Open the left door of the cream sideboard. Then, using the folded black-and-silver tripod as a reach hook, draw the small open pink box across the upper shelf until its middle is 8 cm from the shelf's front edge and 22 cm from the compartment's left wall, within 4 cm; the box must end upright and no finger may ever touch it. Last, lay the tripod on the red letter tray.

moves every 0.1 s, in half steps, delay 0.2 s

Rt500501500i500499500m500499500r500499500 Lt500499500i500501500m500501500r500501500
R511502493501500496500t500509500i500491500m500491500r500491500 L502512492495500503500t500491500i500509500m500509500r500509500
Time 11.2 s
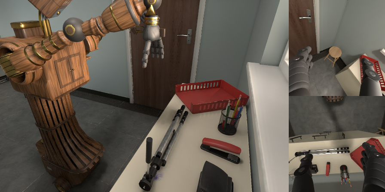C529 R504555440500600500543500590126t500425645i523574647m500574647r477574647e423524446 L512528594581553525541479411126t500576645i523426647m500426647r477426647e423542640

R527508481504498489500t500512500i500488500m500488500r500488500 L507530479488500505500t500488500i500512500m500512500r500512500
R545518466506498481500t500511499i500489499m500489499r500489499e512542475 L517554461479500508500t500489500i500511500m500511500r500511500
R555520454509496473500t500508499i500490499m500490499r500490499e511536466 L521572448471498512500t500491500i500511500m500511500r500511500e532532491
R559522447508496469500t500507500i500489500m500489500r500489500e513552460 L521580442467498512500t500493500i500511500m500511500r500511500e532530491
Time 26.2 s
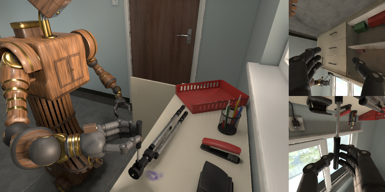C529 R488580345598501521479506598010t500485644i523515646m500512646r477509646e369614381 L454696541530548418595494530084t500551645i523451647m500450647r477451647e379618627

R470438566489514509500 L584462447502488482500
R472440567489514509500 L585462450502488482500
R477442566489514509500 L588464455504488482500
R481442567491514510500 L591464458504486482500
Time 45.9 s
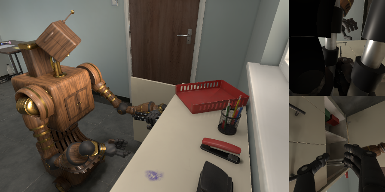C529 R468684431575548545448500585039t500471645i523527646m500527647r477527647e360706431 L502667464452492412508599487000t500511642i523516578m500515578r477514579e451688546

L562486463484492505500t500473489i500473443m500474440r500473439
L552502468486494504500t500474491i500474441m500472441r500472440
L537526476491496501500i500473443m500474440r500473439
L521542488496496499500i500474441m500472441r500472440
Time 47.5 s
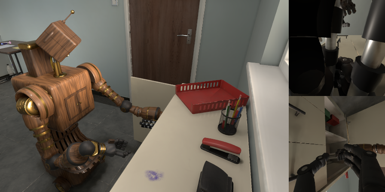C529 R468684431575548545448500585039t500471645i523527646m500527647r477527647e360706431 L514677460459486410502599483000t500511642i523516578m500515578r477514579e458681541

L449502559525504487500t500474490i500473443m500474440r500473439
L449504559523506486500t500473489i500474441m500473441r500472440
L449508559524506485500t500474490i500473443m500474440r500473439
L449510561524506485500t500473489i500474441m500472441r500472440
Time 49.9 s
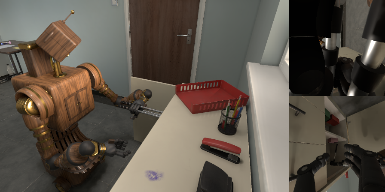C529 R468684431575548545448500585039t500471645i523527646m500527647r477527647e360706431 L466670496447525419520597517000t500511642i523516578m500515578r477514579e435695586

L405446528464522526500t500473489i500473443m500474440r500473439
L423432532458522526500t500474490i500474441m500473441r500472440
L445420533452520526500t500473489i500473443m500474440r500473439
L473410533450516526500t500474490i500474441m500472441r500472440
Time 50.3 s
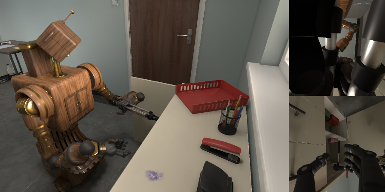C529 R468684431575548545448500585039t500471645i523527646m500527647r477527647e360706431 L447661501435497424501600494000t500511642i523516578m500515578r477514579e425697593

L498404533448512525500t500473489i500473443m500474440r500473439
L520400536447508527500t500474491i500474441m500472441r500472440
L538402538449506528500t500473489i500473443m500474440r500473439
L552406540453504529500i500474441m500473441r500472440
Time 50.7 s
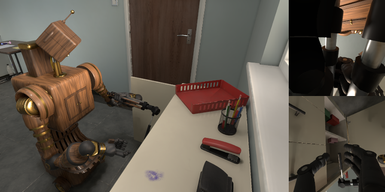C529 R468684431575548545448500585039t500471645i523527646m500527647r477527647e360706431 L443640508433456440478589460000t500510641i523516578m500515578r477514579e421699593

L562410541455504530500t500474490i500473443m500474440r500473439
L571416542457502528500t500473489i500474441m500473441r500472440
L577422542457502528500i500473443m500474440r500473439
L583428541459502529500t500474491i500474441m500473441r500472440
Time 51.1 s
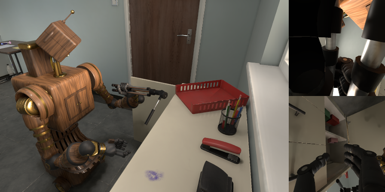C529 R468684431575548545448500585039t500471645i523527646m500527647r477527647e360706431 L456619518446425462459563434000t500510641i523516578m500515578r477514579e424700586

L587432543463502530500i500473443m500474440r500473439
L592438542465502531500t500473489i500474441m500473441r500472440
L594442541465502531500t500473489i500473443m500474440r500473439
L599448538467502531500t500473490i500474441m500473441r500472440
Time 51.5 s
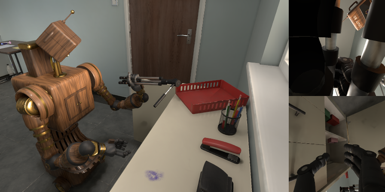C529 R468684431575548545448500585039t500471645i523527646m500527647r477527647e360706431 L475604528465407486447532421000t500511642i523516578m500515578r477514579e431700578

L602452537469504532500t500473489i500473443m500474440r500473439
L604456536469506532500t500474490i500474441m500473441r500472440
L605458534469506532500t500473489i500473443m500474440r500473439
L606462530471508533500t500474491i500474441m500473441r500472440
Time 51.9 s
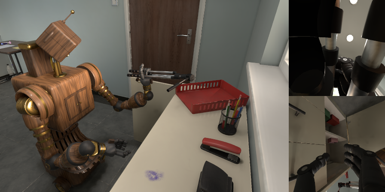C529 R468684431575548545448500585039t500471645i523527646m500527647r477527647e360706431 L498593537490401509442499419000t500511642i523516578m500515578r477514579e439697569

L608466529473510533500t500473489i500473443m500474440r500473439
L611470527473510533500t500474490i500474441m500473441r500472440
L612472525473512533500t500473489i500473443m500474440r500473439
L612474523473514533500t500474490i500474441m500473441r500472440
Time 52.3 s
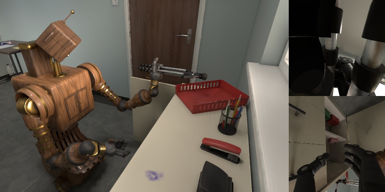C529 R468684431575548545448500585039t500471645i523527646m500527647r477527647e360706431 L522587544516405528441468426000t500511642i523516578m500515578r477514579e449691561

L613476520473514533500t500473489i500473443m500474440r500473439
L615480516472516535500t500474491i500474441m500473441r500472440
L616484512472518535500i500473443m500474440r500473439
L618488506471520537500i500474441m500473441r500472440
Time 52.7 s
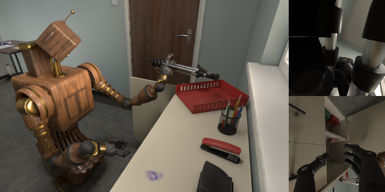C529 R468684431575548545448500585039t500471645i523527646m500527647r477527647e360706431 L548583549542419541447441439000t500510641i523516578m500515578r477514579e459682554

L618494500471522539500t500473489i500473443m500474440r500473439
L614500490471524539500i500474441m500473441r500472440
L612508484470526541500i500473443m500474440r500473439
L609518474469528543500t500474490i500474441m500473441r500472440
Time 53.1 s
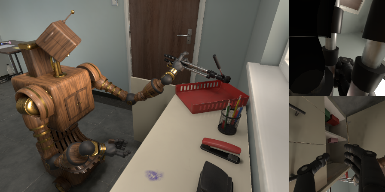C529 R468684431575548545448500585039t500471645i523527646m500527647r477527647e360706431 L575582550569444546459418460000t500511642i523516578m500515578r477514579e469668548

L602528463468528542500t500473489i500473443m500474440r500473439
L595536453467528544500t500474491i500474441m500473441r500472440
L583538451469528543500t500473489i500473443m500474440r500473439
L564536458473524540500i500474441m500473441r500472440
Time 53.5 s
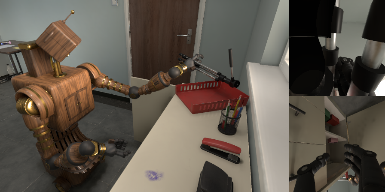C529 R468684431575548545448500585039t500471645i523527646m500527647r477527647e360706431 L599589543589477539482403484000t500510641i523516578m500515578r477514579e477650542

L543534465478518531500t500474490i500473443m500474440r500473439
L524534476483512522500t500473489i500474441m500473441r500472440
L513530487487508513500i500473443m500474440r500473439
L503514497t500474491i500474441m500473441r500472440
